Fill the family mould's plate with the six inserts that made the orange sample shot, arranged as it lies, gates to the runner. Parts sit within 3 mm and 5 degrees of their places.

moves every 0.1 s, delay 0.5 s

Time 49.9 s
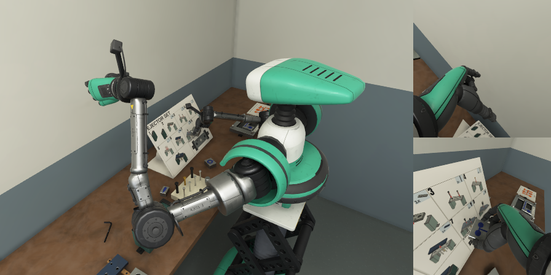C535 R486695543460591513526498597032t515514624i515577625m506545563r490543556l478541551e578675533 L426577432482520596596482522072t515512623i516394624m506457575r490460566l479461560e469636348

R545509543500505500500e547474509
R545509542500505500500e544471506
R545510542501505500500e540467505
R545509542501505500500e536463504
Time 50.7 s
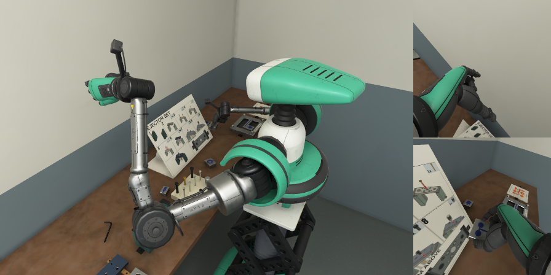C535 R514702572461591516536499593032t514514624i515577625m506545563r490543556l478541551e611659540 L426577433482521596596482522072t515512623i516394624m506457575r490460566l479461560e469636348

R545509541500504499500
R545509541500505499500
R544509541500505500500
R540508537500505500500
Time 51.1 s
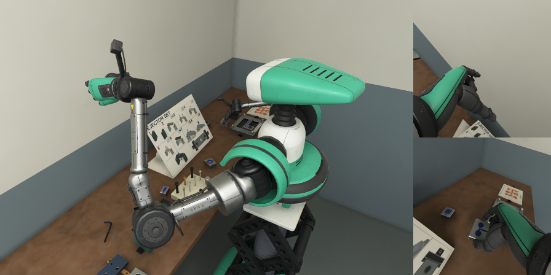C535 R532707591462590519542498591032t515514624i515577625m506545563r490543556l478541551e621640542 L426577433482521596596482522072t515512623i516394624m506457575r490460566l479461560e469636348

R534507531501504500500
R524505522501503499500
R515502514500502499500
R507499506500502500500
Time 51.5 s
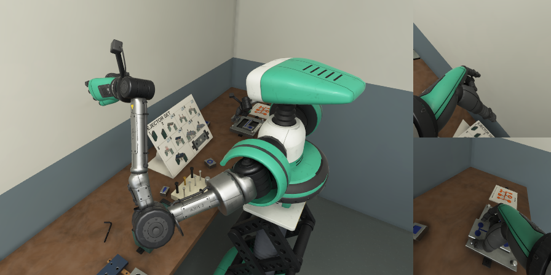C535 R550712609464591522547498588032t516514624i515577625m506545563r490543556l478541551e622627543 L426577433482521596596482522072t515512623i516394624m506457575r490460566l479461560e469636348

R503498501
hold
hold
R498501497
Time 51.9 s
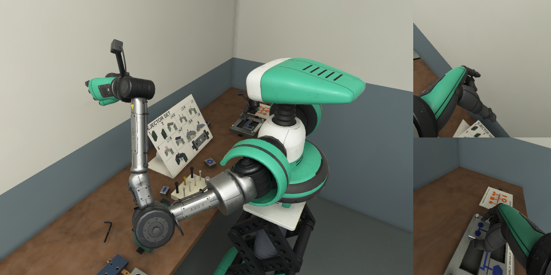C535 R563716622465591523552498586032t516514624i515577625m506545563r490543556l478541551e622628543 L426577433482521596596482522072t515512623i516394624m506457575r490460566l479461560e469636348

R497504496500499500500
R498507496
R500507498500499499500
R502505499498500496500t502525495
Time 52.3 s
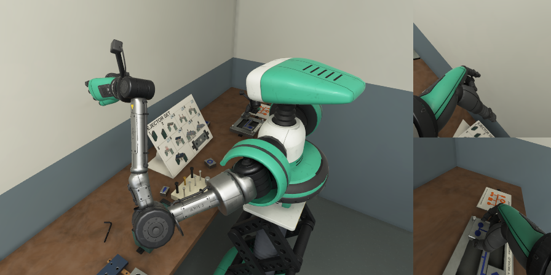C535 R564716623465591524553498585032t516514624i515577625m506545563r490543556l478541551e622628543 L426577433482521596596482522072t515512623i516394624m506457575r490460566l479461560e469636348

R502503498496500493500
R502505498
R501508499500500500500
R503510501503500504500
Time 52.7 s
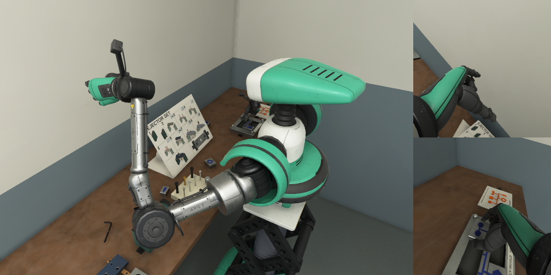C535 R563719622465591523552498585032t516514625i515577625m506545563r490543556l478541551e622632543 L426577433482521596596482522072t515512623i516394624m506457575r490460566l479461560e469636348

R504508502504500506500
R503504501
R501500500501500502500
Ri502477495
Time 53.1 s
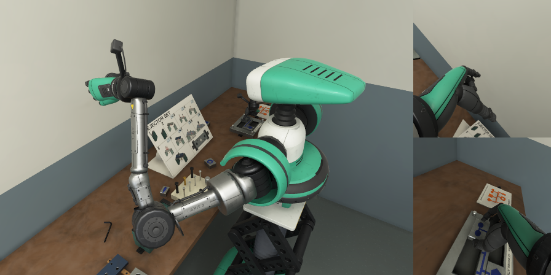C535 R564723621470593520552498586032t516514624i515577625m506545563r490543556l478541551e622637542 L426577433482521596596482522072t515512623i516394624m506457575r490460566l479461560e469636348

hold
R500500500t501519497i502482497
Rt501506499i501494499
Rt500499500i500501500
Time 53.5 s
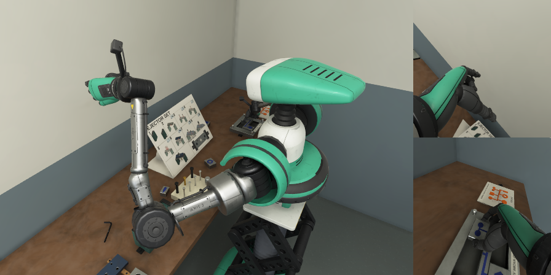C535 R565725622465591523552498586032t516514624i515577625m506545563r490543556l478541551e623637542 L426577433482521596596482522072t515512623i516394624m506457575r490460566l479461560e469636348

Rt500499500i500501500
Rt500499500i500502500
Rt500499500i500503500
Rt500496500i500506500m500500502r500499501l500499501
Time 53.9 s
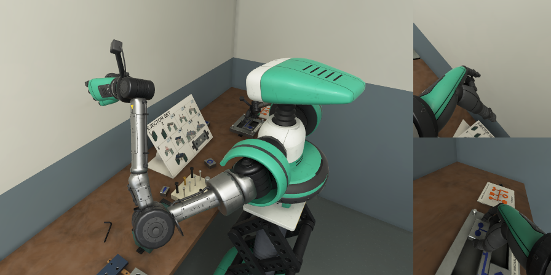C535 R565725622465591524552498585032t515514624i515577625m506545563r490543556l478541551e623637542 L426577433482521596596482522072t515512623i516394624m506457575r490460566l479461560e469636348

Rt500494500i500509500m500499506r500497503l501498503
Rt500496500i500506500r500498506l501498505
Rm500500506
Rm500500506r500500503
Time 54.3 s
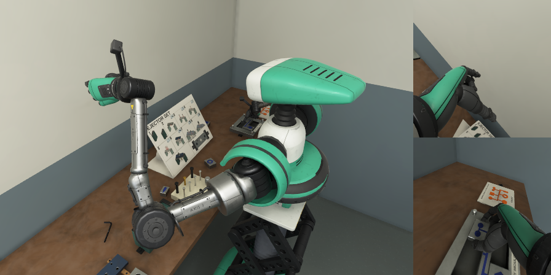C535 R565725622465591524552498585036t515511624i515579625m506545563r490543556l478541551e623637542 L426577433482521596596482522072t515512623i516394624m506457575r490460566l479461560e469636348

Rt500501500r500500502l500500502
Rr500500502
R500499500m500500501r500500502l500500502
R500497500m500500501r500500502l500500502
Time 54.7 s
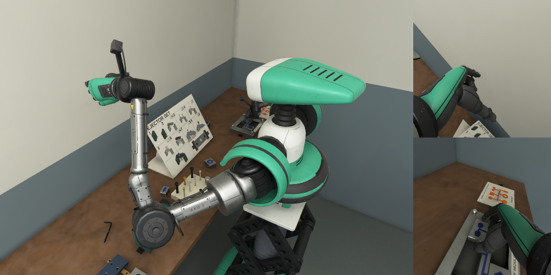C535 R565725622465591524552498585044t515506624i515587625m506544569r490540561l479539555e623637542 L426577433482521596596482522072t515512623i516394624m506457575r490460566l479461560e469636348

R500493499r500500502
R499489498
R494484492
R487481484500499500500
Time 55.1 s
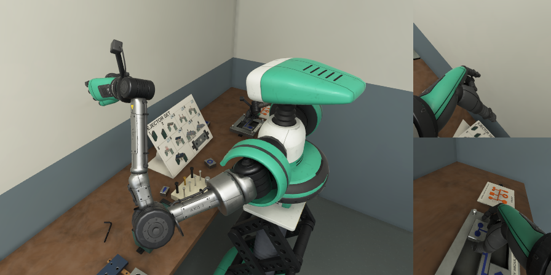C535 R565725622465591524552498585044t515507624i515587625m506544574r490540564l479539558e623637542 L426577433482521596596482522072t515512623i516394624m506457575r490460566l479461560e469636348

R477485471500493499500
R469491460499485498500
R465496455498477496500
R464498454498472496500
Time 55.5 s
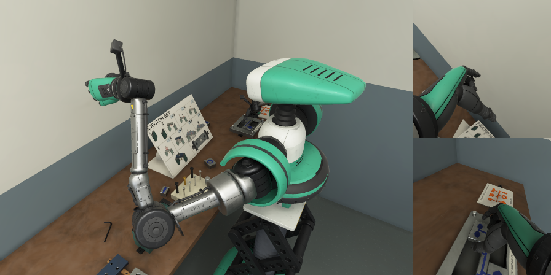C535 R564721621465590524552498585044t515507624i515587625m506544574r490540565l478539559e623632543 L426577433482521596596482522072t515512623i516394624m506457575r490460566l479461560e469636348

R463499454499470496500
R463499454499469496500e495492501
R463500454499469495500e494496502
R463500454500469495500
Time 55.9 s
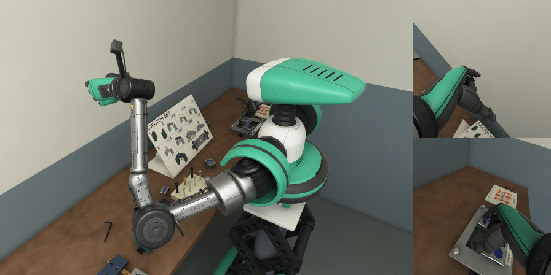C535 R552716605464592516534497594044t515507624i515587625m506544574r490540565l478539559e622622543 L426577432482521596596482522072t515512623i516394624m506457575r490460566l479461560e469636348

R462499454501469496500
R463499455501469497500
R467500458501472497500
R471500464501476497500
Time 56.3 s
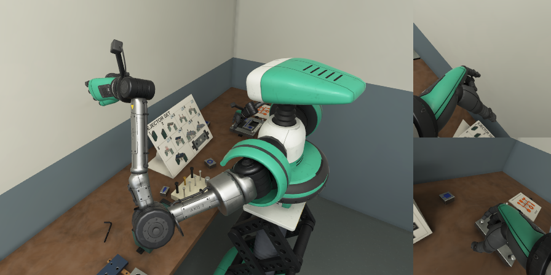C535 R538717584467595499490497599044t515507624i515587625m506544574r490540565l478539559e620619543 L426577433482521596596482522072t515512623i516394624m506457575r490460566l479461560e469636348

R472500465502477497500e512568487
R468501460503473497500
R461499453503469498500
R461500451503469498500
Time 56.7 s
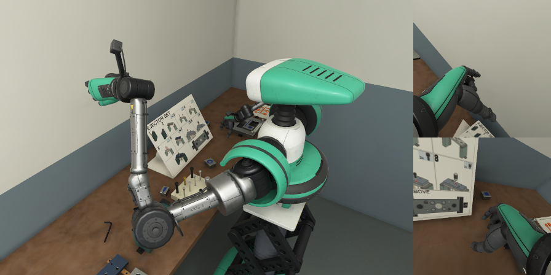C535 R522716562477597488445498583044t515507624i515587625m506544574r490540565l478539559e621627544 L426577432482521596596482522072t515512623i516394624m506457575r490460566l479461560e469636348

R461500451504469498500
R462500452505469498500
R463499452505469499500
R464499452505469500500
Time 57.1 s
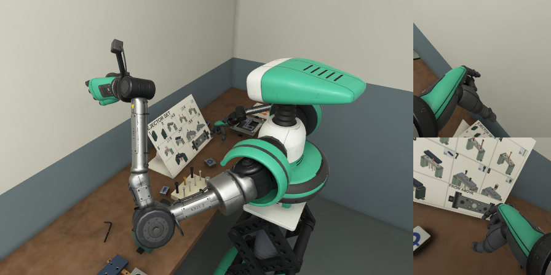C535 R511717547486598484420498560044t515507624i515587625m506544574r490540565l478539559e621653539 L426577433482520596596482522072t515512623i516394624m506457575r490460566l479461560e469636348

R464500451504469500500
R463500451504469500500
R463499452505469501500
R463499452505470502500
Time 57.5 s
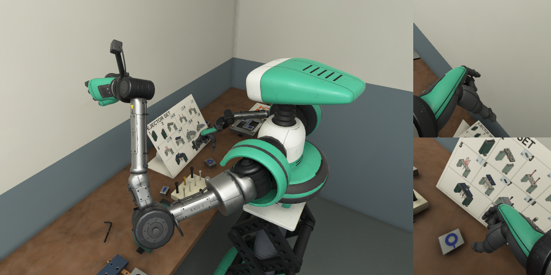C535 R495716526496599486402498519044t515507624i515587625m506544574r490540565l478539559e606667538 L426577433482521596596482522072t515512623i516394624m506457575r490460566l479461560e469636348

R464500452504470503500
R465500451504469503500
R465500451504469503500
R464501452503470504500
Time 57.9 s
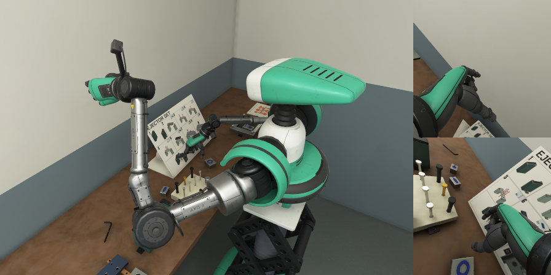C535 R480717505501600492404499473044t515507624i515587625m506544574r490540565l478539559e585675534 L426577433482521596596482522072t515512623i516394624m506457575r490460566l479461560e469636348

R466503454503470504500
R470505459503471504500
R476506467502475504500
R484506478501481504500
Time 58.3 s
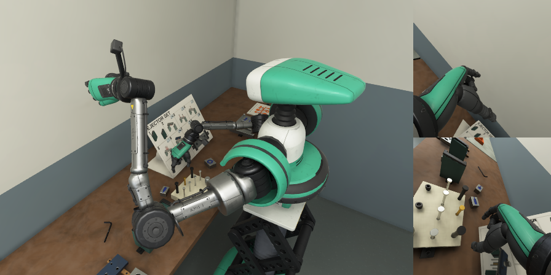C535 R466717484500600498425499434044t515507624i515587625m506544574r490540565l478539559e562676525 L426577433482521596596482522072t515512623i516394624m506457575r490460566l479461560e469636348

R491504487500488503500
R496502495500495501500
hold
hold
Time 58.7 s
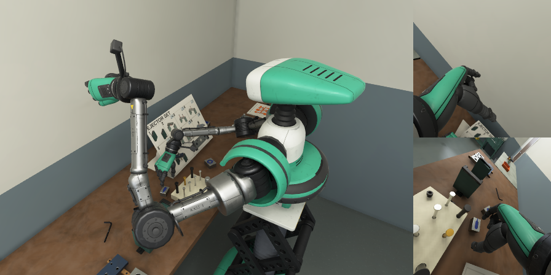C535 R453719467495600500458498409044t515507624i515587625m506544574r490540565l478539559e543673512 L426577432482521596596482522072t515512623i516394624m506457575r490460566l479461560e469636348

hold
hold
hold
R501500501
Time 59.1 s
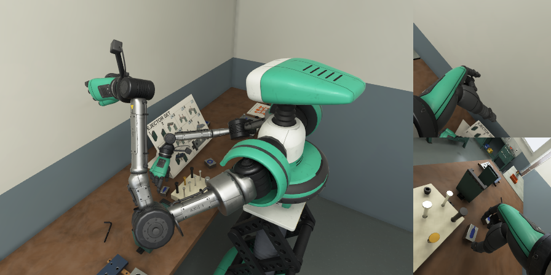C535 R450720463493600500469498405044t515507624i515587625m506544574r490540565l478539559e538671507 L426577433482521596596482522072t515512623i516394624m506457575r490460566l479461560e469636348

hold
R500500501
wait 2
R502505500500499500500t500501500i500498500
R504511501500498500500t500504500i500495500
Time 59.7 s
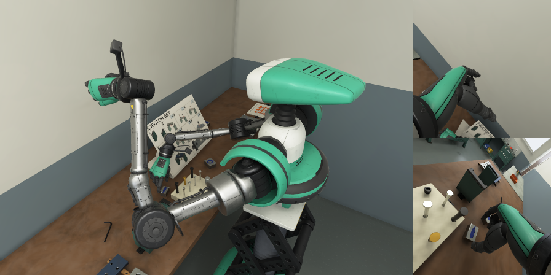C535 R451720464493600500468498405044t515507624i515587625m506544574r490540565l478539559e539671508 L426577432482521596596482522072t515512623i516394624m506457575r490460566l479461560e469636348

R505516501500498501500
R504517501501498501500t500501500i500498500
R502518500t500506500i500493500m500500499
R501516500t500501500i500499500m499500500
R500512500t500503500i500497500m500500499
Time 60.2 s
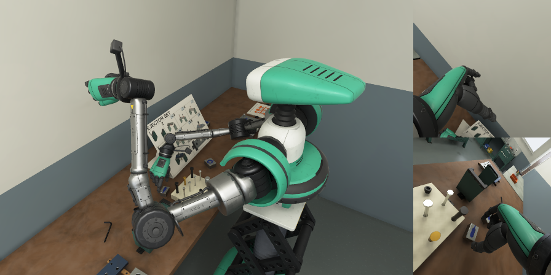C535 R451722464493600500469498405043t515507624i515586625m506544574r490540565l478539559e539672507 L426577432482521596596482522072t515512623i516394624m506457575r490460566l479461560e469636348

R500507500t500499500i500503500m500500501
R500503500
hold
Rt500499500
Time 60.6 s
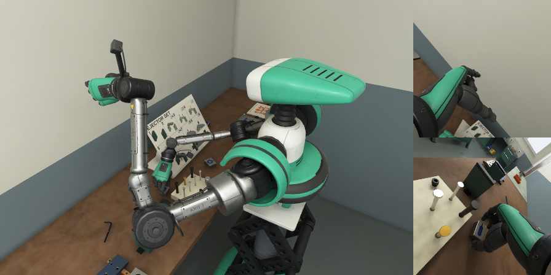C535 R452729464492600500472498404035t515512624i515580625m506544574r490540565l478539559e540674506 L426577433482521596596482522072t515512623i516394624m506457575r490460566l479461560e469636348

hold
R501500500t500503500i500497500
R501494500t500505500i500495500
R500487500499500500500i500495500
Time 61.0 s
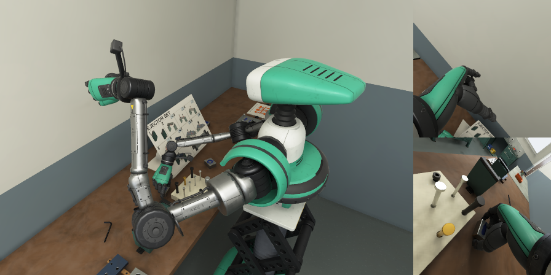C535 R452731464492600501472498404035t515512624i515581625m506544575r490540565l478539559e540674505 L426577432482520596596482522072t515512623i516394624m506457575r490460566l479461560e469636348

R499488500t500504500i500495500
Rt500504500i500495500
Rt500504500i500495500
Rt500499500i500495500
Rt500503499i500496499m500500499
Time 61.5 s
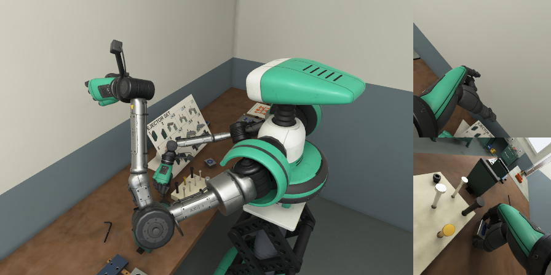C535 R452729464492600500472498404030t515516624i515578625m506544575r490540565l478539559e540674506 L426577433482521596596482522072t515512623i516394624m506457575r490460566l479461560e469636348

Rt501509498i501492498m500500497r500500498l501500499
Rt501516497i502487497r500500497l501500497
Rm500500497
Ri501486498m500500497r500500497
Rm500500497r500500497l500500498
R500497500m500500497l501501498
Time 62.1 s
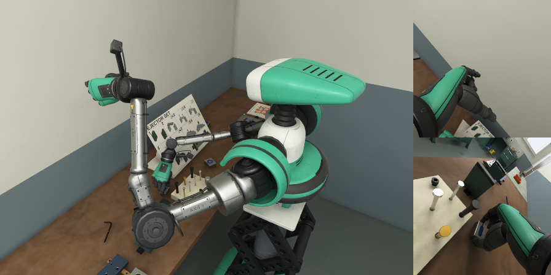C535 R452728464492600500471498404026t515517624i515573625m506544574r490540565l478539559e540674506 L426577432482520596596482522072t515512623i516394624m506457575r490460566l479461560e469636348

R500493501t501515498m500500497r500500497l501501498
R501480502i502487497m500500497l500501498
R504467505m500500497r499501497l500500498
R511459517500504500500e512492526
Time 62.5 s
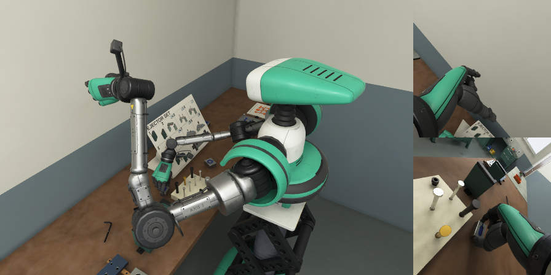C535 R452728464492600500471498404024t515519624i515572625m506544570r491540561l479539556e540674506 L426577433482521596596482522072t515512623i516394624m506457575r490460566l479461560e469636348

R521458531500508500500i501486497m500500497l500501498
R529470543500512500500
R535486551499515499500t500514497m500501498r500501499l500501499
R537497555499517499500
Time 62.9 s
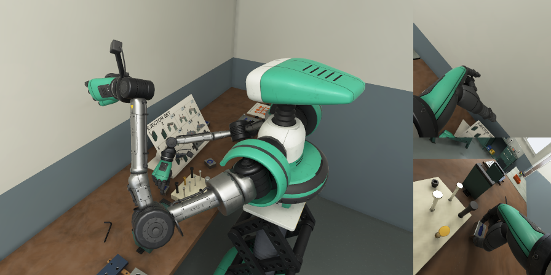C535 R453721465492600500472498404024t515519624i515573626m506544566r490540558l479540553e541673509 L426577432482521596596482522072t515512623i516394624m506457575r490460566l479461560e469636348

R537499554500517499500
R536499554500517499500r500502499
R536499554500517500500
R537500554500517500500
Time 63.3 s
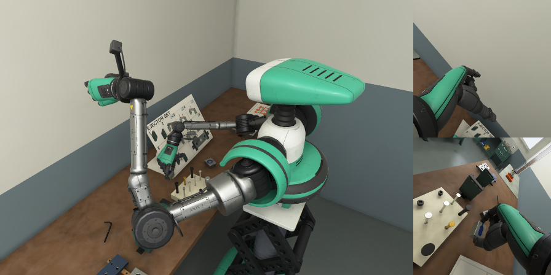C535 R463709482492600501456498410024t515519624i515573625m506544563r490541557l478541551e554672525 L426577433482520596596482522072t515512623i516394624m506457575r490460566l479461560e469636348

R537500554500516499500e550483516
R536499554500516499500
R536499554500517500500
R537499554500517500500
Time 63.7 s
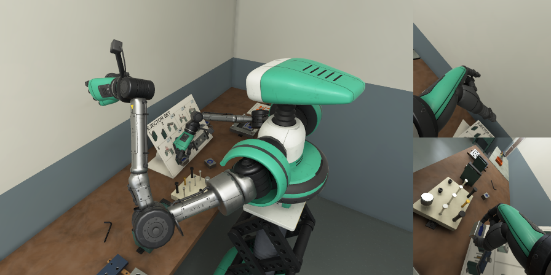C535 R478708505493600503435497424025t515519624i515573625m506545562r490543556l478541551e577671536 L426577433482520596596482522072t515512623i516394624m506457575r490460566l479461560e469636348

R537499554501516499500
R538499553501517499500
R540499551500517500500
R544499549500517500500
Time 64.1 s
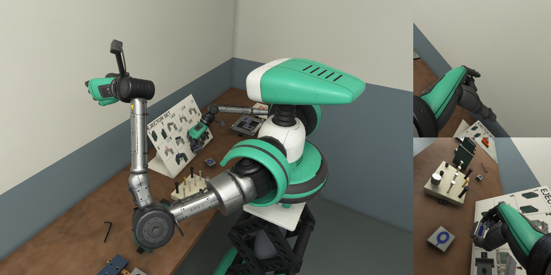C535 R491709526494600504420498439025t515519624i515573625m506545562r490543556l478541551e597663541 L426577433482521596596482522072t515512623i516394624m506457575r490460566l479461560e469636348

R546499547500517500500
R547499544501516500500
R548498543501516499500e512441496 Le500501500
R550498543501517499500
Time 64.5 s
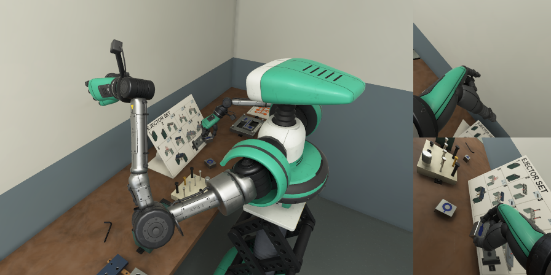C535 R507709548495600506408498461025t515519624i515573625m506545562r490543556l478541551e614650543 L426577433482520596596482522072t515512623i516394624m506457575r490460566l479461560e469636348

R550498543500517500500
R551499542500517499500
R550499542500517499500
R550499542500517500500
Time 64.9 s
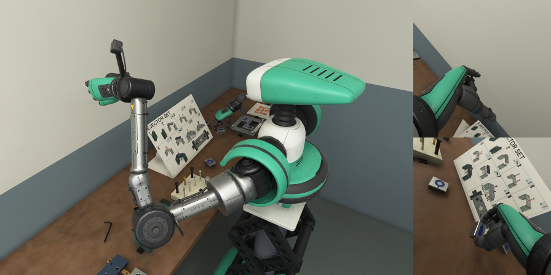C535 R525709568496600507401498484025t515519624i515573625m506545562r490543556l478541551e623627543 L426577433482520596596482522072t515512623i516394624m506457575r490460566l479461560e469636348

R550499541500517500500
R550499541500516500500e509505495
R548501540500516499500e506509498
R542507535500516499500e503512500
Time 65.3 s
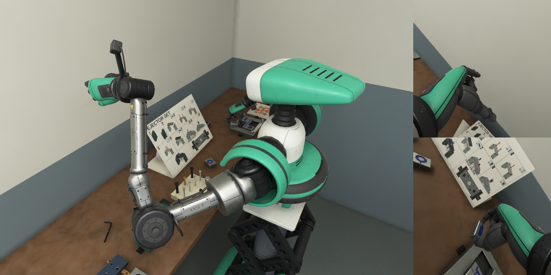C535 R546709587499600507400498509025t515519624i515573625m506545562r490543556l478541551e626616539 L426577433482521596596482522072t515512623i516394624m506457575r490460566l479461560e469636348

R534513528501515499500e500514503
R521516518501512500500
R510515508501508500500
R503509502
